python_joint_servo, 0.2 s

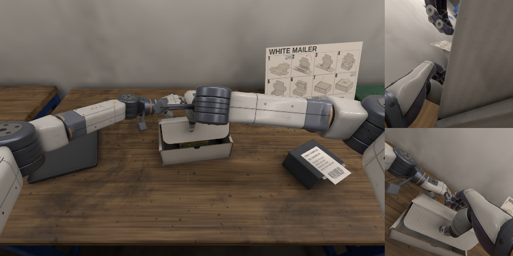R joints 84 26 -85 114 36 -82 84, 562 8 161, 23 11 -97, 96 10 24, 56, tips 14 9 124, 21 80 125, 4 79 125, -13 80 122, -28 82 109. L joints 75 28 -95 60 -9 37 79, 684 25 60, 23 -56 -79, -22 77 -61, 34, tips 14 -23 125, 21 -71 125, 4 -72 126, -13 -72 121, -27 -74 110. Torso joints 614. Base. Head 0 45. Camera 130 0 548, 71 0 -71, 0 -100 0
right.servo_j([1.458, 0.456, -1.485, 1.981, 0.621, -1.426, 1.464])
right.gripper.move(0.056)
right.move_thumb(0.014, 0.009, 0.124)
right.move_index(0.021, 0.080, 0.125)
right.move_middle(0.004, 0.079, 0.125)
right.move_ring(-0.013, 0.080, 0.122)
right.move_little(-0.028, 0.082, 0.109)
left.servo_j([1.301, 0.497, -1.659, 1.047, -0.154, 0.639, 1.374])
left.gripper.move(0.034)
left.move_thumb(0.014, -0.023, 0.125)
left.move_index(0.021, -0.071, 0.125)
left.move_middle(0.004, -0.072, 0.126)
left.move_ring(-0.013, -0.072, 0.121)
left.move_little(-0.027, -0.074, 0.110)
torso.move(0.614)
base.move(0.000, 0.000, 0.000)
head.move(0.000, 0.785)

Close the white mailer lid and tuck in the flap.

right.servo_j([1.419, 0.458, -1.523, 2.009, 0.503, -1.429, 1.513])
right.gripper.move(0.041)
right.move_thumb(0.016, 0.019, 0.124)
right.move_little(-0.028, 0.081, 0.109)
left.servo_j([1.301, 0.498, -1.660, 1.054, -0.154, 0.629, 1.374])
left.move_thumb(0.015, -0.022, 0.125)
left.move_index(0.021, -0.072, 0.125)
left.move_middle(0.004, -0.072, 0.125)
